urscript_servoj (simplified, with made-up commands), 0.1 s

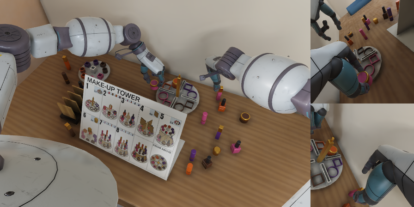R joints 124 35 -117 91 65 -39 37, 861 -105 157, 12 -13 -98, 84 54 3, 37, tips 22 18 153, 22 97 155, 9 54 93. L joints 113 37 -110 71 137 -54 -78, 811 155 84, 1 -3 -100, 2 100 -3, 18, tips 21 -31 153, 23 -85 154, 9 -55 80. Torso joints 470. Base. Camera 134 -163 923, 54 25 -80, 40 -91 -1
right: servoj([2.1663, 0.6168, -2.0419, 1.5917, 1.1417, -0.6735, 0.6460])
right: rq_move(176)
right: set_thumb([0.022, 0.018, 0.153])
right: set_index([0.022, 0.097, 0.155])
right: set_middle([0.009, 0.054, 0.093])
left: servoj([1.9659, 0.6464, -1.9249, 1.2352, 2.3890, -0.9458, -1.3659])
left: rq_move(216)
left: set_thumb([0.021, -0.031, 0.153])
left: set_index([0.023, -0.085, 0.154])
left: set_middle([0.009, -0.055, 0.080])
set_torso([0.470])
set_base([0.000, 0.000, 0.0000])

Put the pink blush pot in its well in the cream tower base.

right: servoj([2.1514, 0.7094, -2.0735, 1.5818, 1.3328, -0.5304, 0.2821])
right: rq_move(177)
right: set_thumb([0.022, 0.019, 0.154])
right: set_middle([0.009, 0.054, 0.092])
left: servoj([1.9534, 0.5787, -1.9106, 1.2192, 2.3907, -1.0072, -1.4412])
left: rq_move(249)
left: set_thumb([0.022, -0.048, 0.149])
left: set_index([0.025, -0.069, 0.150])
left: set_middle([0.009, -0.056, 0.078])
set_base([0.000, 0.000, -0.0003])
